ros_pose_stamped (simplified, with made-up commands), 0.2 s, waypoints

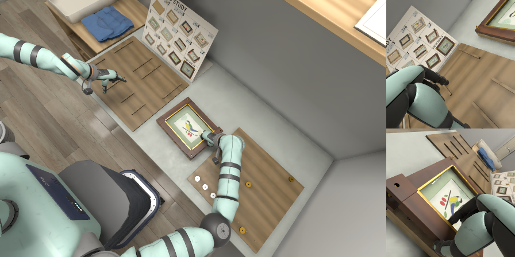R 571 -161 56, 0 0 -100, 9 100 0, 16, tips 13 18 104, 12 57 105, 5 37 53. L 449 288 160, 0 0 -100, -98 18 0, 60, tips 13 10 103, 13 -89 104, 5 -36 62. Base. Camera 307 -232 871, 31 18 -93, 68 -73 8
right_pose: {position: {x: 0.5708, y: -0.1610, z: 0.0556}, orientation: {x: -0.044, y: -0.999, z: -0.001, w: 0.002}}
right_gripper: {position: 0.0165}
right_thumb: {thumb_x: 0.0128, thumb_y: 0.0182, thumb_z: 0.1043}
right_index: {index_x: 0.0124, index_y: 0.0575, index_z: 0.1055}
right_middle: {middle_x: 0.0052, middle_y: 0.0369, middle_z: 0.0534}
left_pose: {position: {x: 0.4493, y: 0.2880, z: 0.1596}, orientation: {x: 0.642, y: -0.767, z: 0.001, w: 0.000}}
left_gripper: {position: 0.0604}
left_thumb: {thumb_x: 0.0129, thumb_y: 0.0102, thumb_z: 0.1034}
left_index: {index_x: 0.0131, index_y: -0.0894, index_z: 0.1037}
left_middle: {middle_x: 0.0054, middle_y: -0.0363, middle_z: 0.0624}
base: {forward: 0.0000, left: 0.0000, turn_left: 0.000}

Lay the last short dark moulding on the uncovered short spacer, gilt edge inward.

right_pose: {position: {x: 0.5709, y: -0.1612, z: 0.0534}, orientation: {x: -0.044, y: -0.999, z: -0.001, w: 0.002}}
right_gripper: {position: 0.0014}
right_thumb: {thumb_x: 0.0137, thumb_y: 0.0317, thumb_z: 0.1016}
right_index: {index_x: 0.0142, index_y: 0.0446, index_z: 0.1023}
left_pose: {position: {x: 0.4492, y: 0.2879, z: 0.1597}, orientation: {x: 0.642, y: -0.767, z: 0.000, w: 0.000}}
left_gripper: {position: 0.0605}
left_thumb: {thumb_x: 0.0136, thumb_y: 0.0100, thumb_z: 0.1036}
left_index: {index_x: 0.0131, index_y: -0.0893, index_z: 0.1035}
left_middle: {middle_x: 0.0054, middle_y: -0.0363, middle_z: 0.0629}
